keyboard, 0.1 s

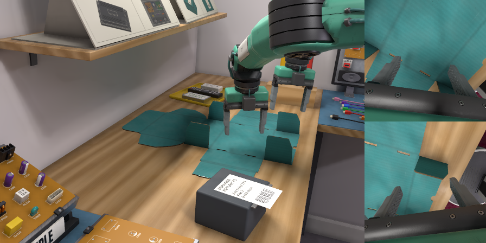R 343 370 1130, -5 100 -4, 100 6 8, 88. L 194 405 1013, 7 99 9, 100 -7 6, 88. Base. Camera 468, 2 36 93, 100 -5 0

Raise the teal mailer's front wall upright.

R> d5 r1 w7 e8 l1 L> a9 f10 w3 e7 j1 z22
